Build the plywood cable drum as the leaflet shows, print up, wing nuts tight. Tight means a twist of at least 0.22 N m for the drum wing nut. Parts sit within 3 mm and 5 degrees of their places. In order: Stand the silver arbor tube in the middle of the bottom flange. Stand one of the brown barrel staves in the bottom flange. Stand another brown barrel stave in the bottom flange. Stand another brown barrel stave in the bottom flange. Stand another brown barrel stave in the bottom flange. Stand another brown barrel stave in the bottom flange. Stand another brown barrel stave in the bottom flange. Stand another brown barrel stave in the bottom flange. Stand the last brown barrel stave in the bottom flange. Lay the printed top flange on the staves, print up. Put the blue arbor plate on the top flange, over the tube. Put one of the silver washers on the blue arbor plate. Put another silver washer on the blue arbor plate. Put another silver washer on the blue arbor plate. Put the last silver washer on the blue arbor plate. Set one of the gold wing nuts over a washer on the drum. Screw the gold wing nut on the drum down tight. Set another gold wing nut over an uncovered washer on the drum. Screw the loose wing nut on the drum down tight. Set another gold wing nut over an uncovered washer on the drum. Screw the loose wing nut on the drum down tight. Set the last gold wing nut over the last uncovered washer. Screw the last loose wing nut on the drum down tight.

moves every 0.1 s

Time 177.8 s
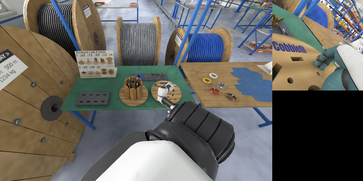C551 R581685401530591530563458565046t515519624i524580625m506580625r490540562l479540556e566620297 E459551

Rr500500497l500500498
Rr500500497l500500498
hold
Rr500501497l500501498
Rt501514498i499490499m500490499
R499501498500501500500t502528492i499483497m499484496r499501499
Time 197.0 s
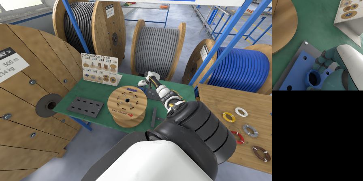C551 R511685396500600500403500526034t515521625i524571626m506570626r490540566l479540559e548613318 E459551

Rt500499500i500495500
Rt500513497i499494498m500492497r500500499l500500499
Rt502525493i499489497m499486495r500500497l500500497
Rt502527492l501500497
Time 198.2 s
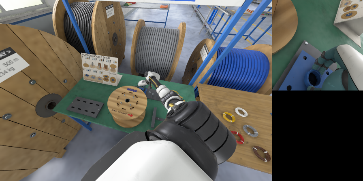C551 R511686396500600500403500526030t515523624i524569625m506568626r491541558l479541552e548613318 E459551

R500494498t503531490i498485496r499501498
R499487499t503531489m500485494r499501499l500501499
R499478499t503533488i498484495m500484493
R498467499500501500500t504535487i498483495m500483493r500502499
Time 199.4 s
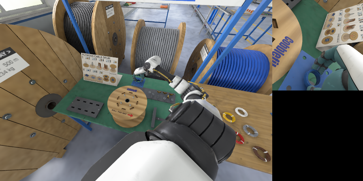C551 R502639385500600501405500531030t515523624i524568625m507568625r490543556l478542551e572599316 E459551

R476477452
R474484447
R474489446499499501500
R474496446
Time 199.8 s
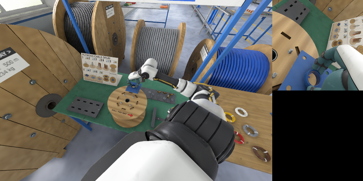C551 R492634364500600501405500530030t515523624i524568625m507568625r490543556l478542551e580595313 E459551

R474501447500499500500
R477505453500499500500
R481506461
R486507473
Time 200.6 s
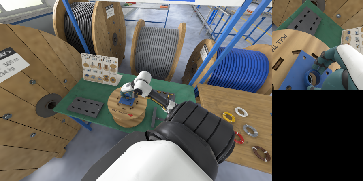C551 R482638343500600500404500529030t515523624i524568625m507568625r490543556l478542551e566621295 E459551

hold
hold
R498498499t505535486
R497499500
hold
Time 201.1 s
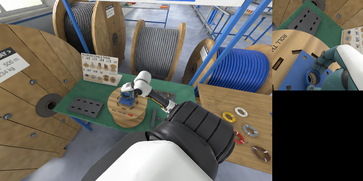C551 R482638343500600500404500529030t516524624i524569625m507568625r490543556l478542551e565621295 E459551

hold
hold
R498499499500499500500
R498500499500498500500
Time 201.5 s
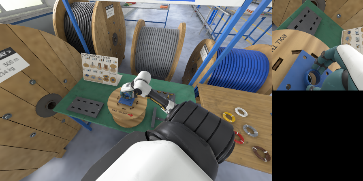C551 R482639343500600500404500529030t517524624i524569625m507568625r490543556l478542551e565622295 E459551

R498500499500498500500
R498500499500498500500
R498500499
R498501499
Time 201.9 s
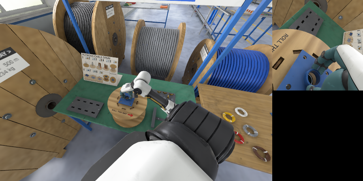C551 R482640343500600500403500526030t517524624i524569625m507568625r490543556l478542551e565622295 E459551

R499501499
R499502499
R499503500
R498505499
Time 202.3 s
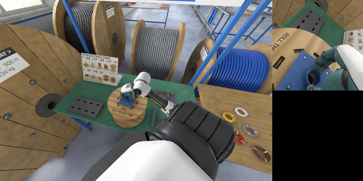C551 R482641343500600500403500526030t517524624i524569625m507568625r490543556l478542551e564622294 E459551

R498506499
R499506499
R499504499t503534487
R499502499
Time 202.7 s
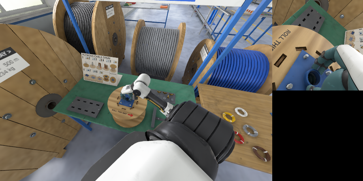C551 R482644343500600500404500526030t517524624i524569625m507568625r490543556l478542551e563624291 E459551

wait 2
R499500500t502527492i497486496m499487495
Rt500509498i499495499m500496499
Rt500499500i500501500m500501500
R499500499500500500500t500497500i501503500m500503500
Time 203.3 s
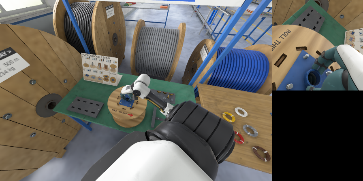C551 R482645343499600500403499526032t517522624i524570625m507569626r490543556l478542551e563624292 E459551

Rt500496500i500505500m500505500
Rt499492500i500509500m500509500r500498504l501498502
Rt499494500i499506500r500499503l500499503
Rt499498500i499502500m500504500r500498507l501498506
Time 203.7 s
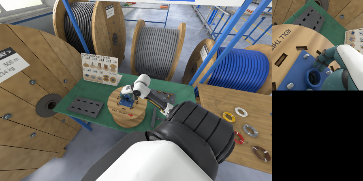C551 R482645343499600500403499526047t516515624i524578625m507577626r490541559l479541553e563624291 E459551

Rl500499504
Ri500499500r500500504
Rr500500502l500500502
R498496500r500500502
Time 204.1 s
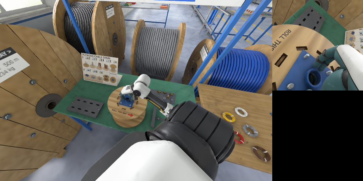C551 R482645343499600500403499526047t516516624i524577625m507578626r490541564l478540557e563624291 E459551

R499493500l500500502
R499489499
R499486499r500500501
R498484500
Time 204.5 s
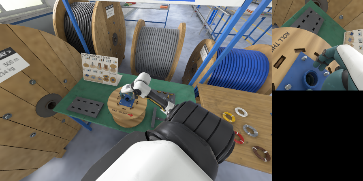C551 R482641343499600500403499526047t516516624i524577625m507578626r490541566l478540559e565622294 E459551

R498484500
R498487499
R499491499
hold
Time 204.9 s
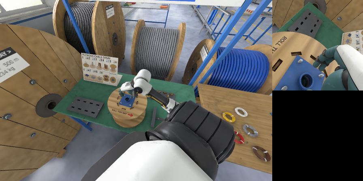C551 R482636343499600500403499526047t516516624i524577625m507578626r490541566l478540559e566620297 E459551

hold
hold
Ri500501500m499499499
Rt499494501i498508501m499489495
Rt499484501i495519501m498474479
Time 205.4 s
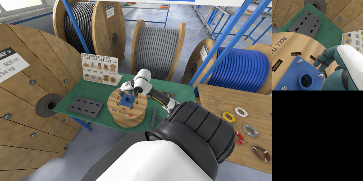C551 R482636343499600500403499526049t515513625i523583626m506571622r490541566l478540559e566619298 E459551

Rt499476499i493523499m500468460
Rt500478498i494519497m501480461
Ri496510497m501492475
Rm500499488
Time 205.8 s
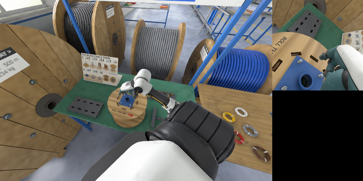C551 R482636343499600500403499526071t515488623i516605624m506544579r490541566l478540559e566619298 E459551

Rm500499494
hold
hold
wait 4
B502502493
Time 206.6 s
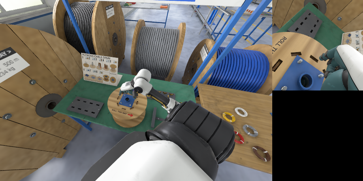C551 R482636343499600500403499526071t515488623i515604624m506543575r490541566l478540559e566619298 E459551

B507508480
B513514464
B518519450
B521523440
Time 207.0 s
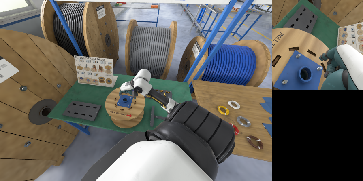C551 R481636343499600500403499526071t515488623i515604624m506543575r490541566l478540559e564620297 E459551

B524526434
B525526432
B524524434
B521521441
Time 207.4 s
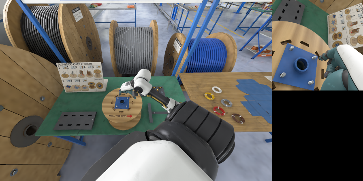C551 R482636343499600500403499526071t515488623i515604624m506543575r490541566l478540559e567619298 E459551

B517518451
B513513464
B507507481
hold
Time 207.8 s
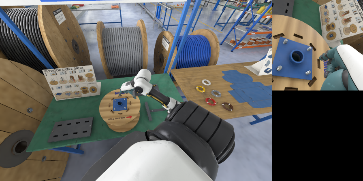C551 R482636343500600500403499526071t515488623i515604624m506543575r490541566l478540559e568619298 E459551

hold
hold
hold
hold
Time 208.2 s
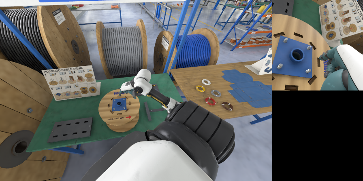C551 R482636343499600500403499526071t515488623i515604624m506543575r490541566l478540559e566619298 E459551

hold
hold
hold
hold
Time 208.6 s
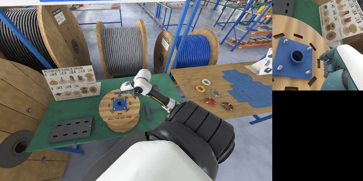C551 R482636343499600500403499526071t515488623i515604624m506543575r490541566l478540559e566619298 E459551

hold
hold
hold
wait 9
R502501504500502500500t500515501i500488501
